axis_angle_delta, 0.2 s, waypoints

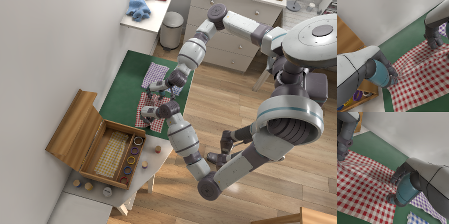R 657 -67 29, 2 1 -100, 100 4 2, 40, tips 21 28 153, 30 88 154, 6 88 154. L 639 116 50, 1 0 -100, -100 -5 -1, 0, tips 21 -45 154, 30 -62 155, 6 -60 154. Base. Camera 440 741 1328, 7 -49 -87, -95 -29 9

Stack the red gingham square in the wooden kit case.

right position: 0.0 0.0 -0.6; gripper: 4.0; thumb: 0.0 0.0 0.0; index: 0.0 0.0 0.0; middle: 0.0 0.0 0.0
left position: 0.0 0.0 0.0; thumb: 0.1 -1.3 -0.3; index: -0.1 0.7 -0.2; middle: 0.0 0.2 -0.1
base: 0.0 0.0 0.0
